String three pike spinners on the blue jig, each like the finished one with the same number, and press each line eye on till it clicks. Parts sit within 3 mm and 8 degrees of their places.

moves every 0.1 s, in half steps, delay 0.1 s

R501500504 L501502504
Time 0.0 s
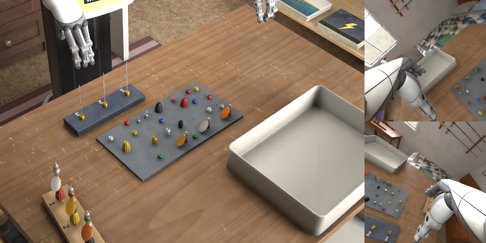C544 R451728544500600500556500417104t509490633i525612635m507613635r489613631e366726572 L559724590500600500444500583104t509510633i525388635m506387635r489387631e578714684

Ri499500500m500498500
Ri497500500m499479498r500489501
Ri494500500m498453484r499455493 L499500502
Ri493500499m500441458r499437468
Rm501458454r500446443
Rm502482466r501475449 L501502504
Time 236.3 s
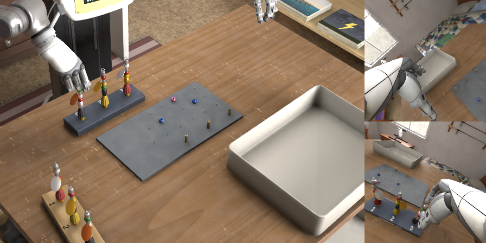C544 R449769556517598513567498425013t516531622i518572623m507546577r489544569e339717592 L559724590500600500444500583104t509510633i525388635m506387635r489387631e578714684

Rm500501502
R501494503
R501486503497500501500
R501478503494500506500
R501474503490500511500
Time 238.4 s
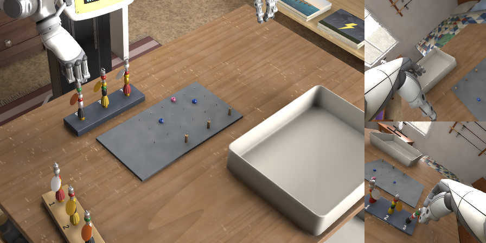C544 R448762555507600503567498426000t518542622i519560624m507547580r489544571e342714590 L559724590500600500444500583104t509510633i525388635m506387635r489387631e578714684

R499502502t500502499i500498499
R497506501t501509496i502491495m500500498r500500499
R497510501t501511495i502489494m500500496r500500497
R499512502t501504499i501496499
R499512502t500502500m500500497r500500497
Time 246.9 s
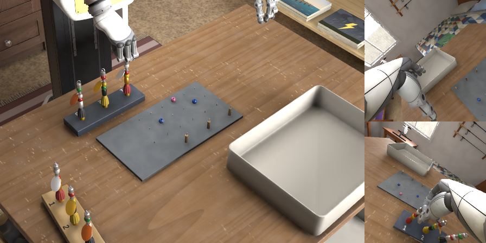C544 R478765582507600503567497426000t519546618i521555621m506548576r489543567e373708576 L559724590500600500444500583104t509510633i525388635m506387635r489387631e578715684

Rt500509498m500500497r500500497
Rt500509498m500500497r500501497
R499510504t500505499i502490495m500500497
R499500504t499502501i501494497
R498490506t499498502i500498500r500501500
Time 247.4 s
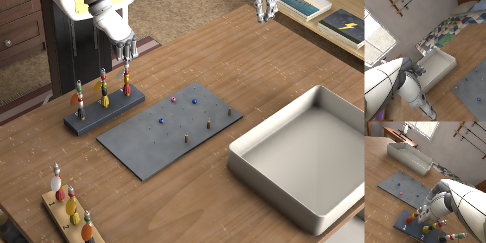C544 R478765582507600503567497426000t519546619i521554622m507548572r489544564e373708576 L559724590500600500444500583104t509510633i525388635m506387635r489387631e578715684

R498490506m500500502r500500502
Rt499501500i500496498m500500503
Rt500503500i501495498
Rt500504499i501494497
Rt500505499i501493497
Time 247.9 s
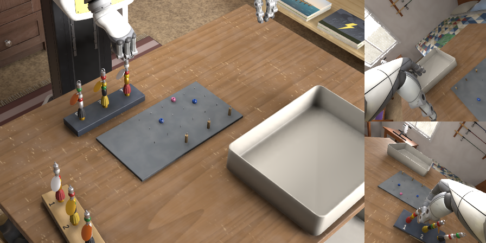C544 R478763582507600503567497426000t519543621i520555623m507547574r489544565e373707576 L559724590500600500444500583104t509510633i525388635m506387635r489387631e578714684

Rt500506498i501492495
Rt500507498i502491495m500500499
Rt500504499i501494497m500500497r500501497
Rt500499501i501499500
Ri500499499r500501498
Rm500500501r500500501
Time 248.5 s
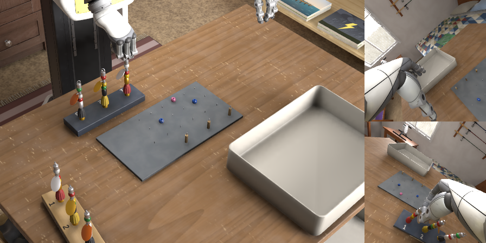C544 R478763582507600503567497426000t518543621i520555624m507547571r489545563e373707576 L559724590500600500444500583104t509510633i525388635m506387635r489387631e578714684

hold
Rm500500502r500499502
R499498502t500499500i500499499
R497492501497500501500t499493501i499507501m500500502r500499503
R496488501t497483501i497519501m500500506r500499505
R494490498497500503500t497479500i497525500r500499506
R493494496m500500506
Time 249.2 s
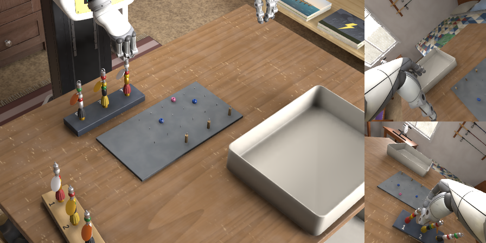C544 R477762582506600502567497426004t517536622i519563624m507547575r489544567e373706576 L559724590500600500444500583104t509510633i525388635m506387635r489387631e578714684

R491500495499500504500t499492500m500500503
R489506494497500503500i500502500
R489514494497500503500
R491522497497500503500
R494530498497500503500
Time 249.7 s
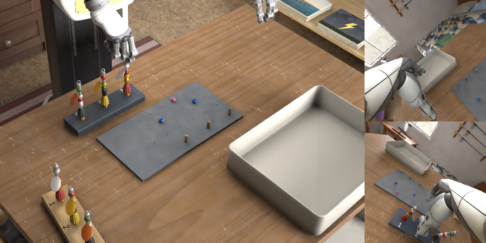C544 R474762580503600499567497426028t515520622i517581624m507547580r489543571e371707577 L559724590500600500444500583104t509510633i525388635m506387635r489387631e578715684

R498536499
R499540502
R499542502
R499540504
R499536504
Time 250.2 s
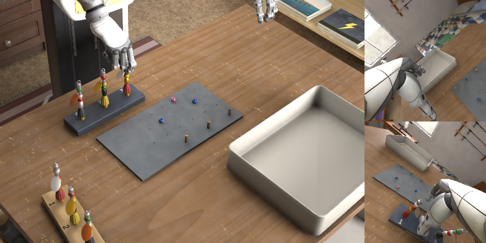C544 R474771579502600498567497426028t515520622i517581624m507547580r489543571e373710575 L559724590500600500444500583104t509510633i525388635m506387635r489387631e578715684

R499530502
R499524502
R499518502
R499514504
hold
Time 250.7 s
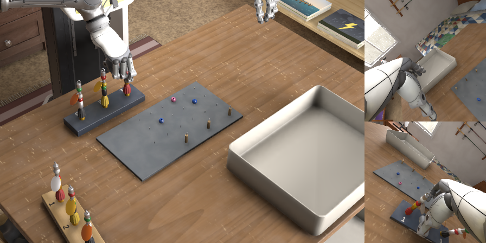C544 R474779579502600498567497426028t515520622i517581624m507547580r489543571e374713573 L559724590500600500444500583104t509510633i525388635m506387635r489387631e578715684

R499504502
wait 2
Rt500501500i500499500
Rt501505500i500496500
Rt501508500i500492500
Rt502510500i501493500
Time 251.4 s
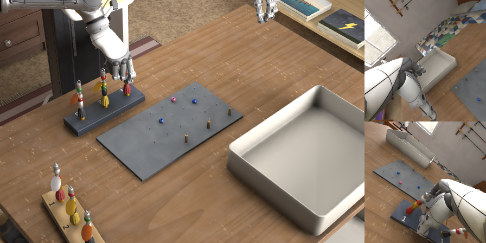C544 R474780579502600498567497426024t515523622i517579624m507547580r489543571e374713573 L559724590500600500444500583104t509510633i525388635m506387635r489387631e578715684

Rt501504500i501495500
hold
Rt500501499i500497499m500500499r500500499
Rt500502500i500498500m499500500r501500500
Rt500502500m500500499r500501500
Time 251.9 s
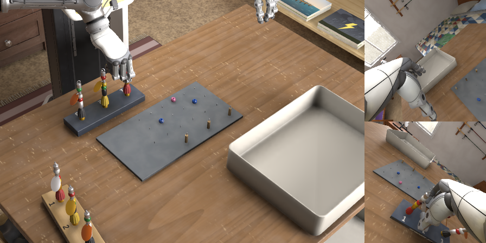C544 R474780579502600498567497426014t516529622i518572623m507547580r489543571e374713573 L559724590500600500444500583104t509510633i525388635m506387635r489387631e578715684

Ri500499500m500500498r500500499
Rt500502500i500498500m500500497r500500498
Rr500500497
Rt500501500i500500501m500500502r500500501
Ri500501500
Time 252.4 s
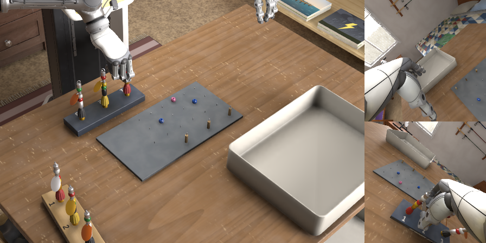C544 R474780579502600498567497426011t516531622i518570624m507547577r489544569e374713573 L559724590500600500444500583104t509510633i525388635m506387635r489387631e578715684

Ri500501500
Ri500498500r500500501
Ri500498500
Rt500502499i500498499m500500499r500500499
Rm500500498r500500498
Rt500503499i500498499m500500497r500500497
hold
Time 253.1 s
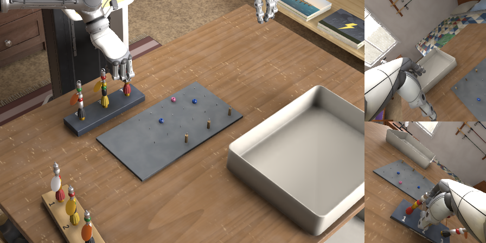C544 R474780579502600498567497426010t517532622i518569623m507547578r489543570e374713573 L559724590500600500444500583104t509510633i525388635m506387635r489387631e578715684

Rt500502500
Rm500500499
Rr500501499
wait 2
R501502503
R502502501e506492502
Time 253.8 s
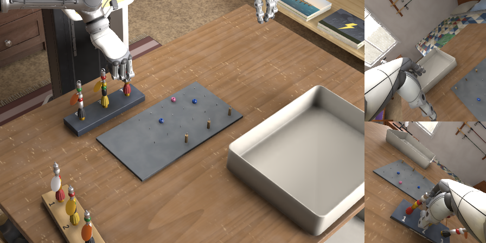C544 R474780579502600498567497426009t517533622i518569623m507547576r489544567e374713573 L559724590500600500444500583104t509510633i525388635m506387635r489387631e578715684

hold
hold
hold
Rt500501500
Rt500501500i500499500
Rt500499500i500501500
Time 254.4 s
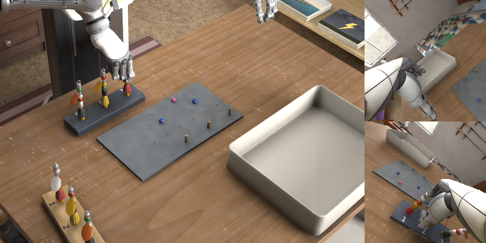C544 R474780579502600498567497426009t517533622i518568623m507547576r489544567e374712573 L559724590500600500444500583104t509510633i525388635m506387635r489387631e578714684

hold
Rt500498500i500502500
Ri500502500
Rt499495500i499505500
Rt499492500i499508500m500500502r500499502
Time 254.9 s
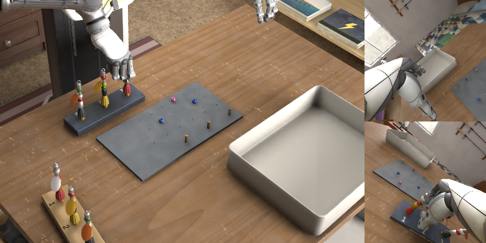C544 R474780579502600498567497426012t516531622i518571623m507547576r489544567e374712573 L559724590500600500444500583104t509510633i525388635m506387635r489387631e578714684

Rm500500503r500499503
Rm500500503
Rm500500502r500500502
hold
R499494502m500500501r500500501
R499482502
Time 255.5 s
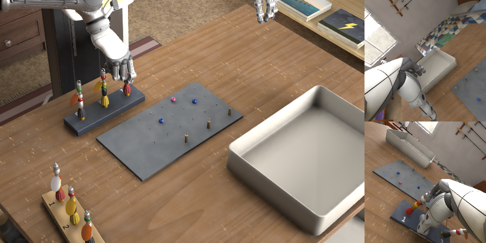C544 R474779579502600498567497426023t515523622i517578623m507547580r489544571e374712573 L559724590500600500444500583104t509510633i525388635m506387635r489387631e578714684

R499462502
R497442501
R490434492
R477440482
R462460468
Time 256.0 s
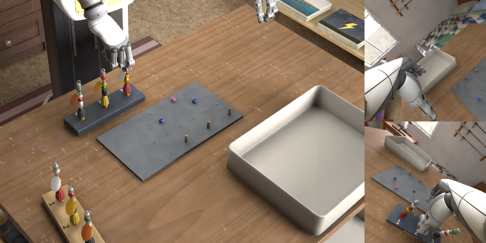C544 R472765577502600498567497426023t515523622i517578623m507547580r489543571e368708577 L559724590500600500444500583104t509510633i525388635m506387635r489387631e578714684

R451484458
R449510457
R456534462
R467554472e471516509
R484566486
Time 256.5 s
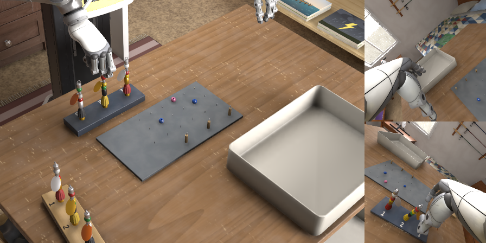C544 R460769566502600498567497426023t515523622i517578623m507547580r489543571e355713582 L559724590500600500444500583104t509510633i525388635m506387635r489387631e578714684

R494560498
R499548502
R501530504
R501514504
hold
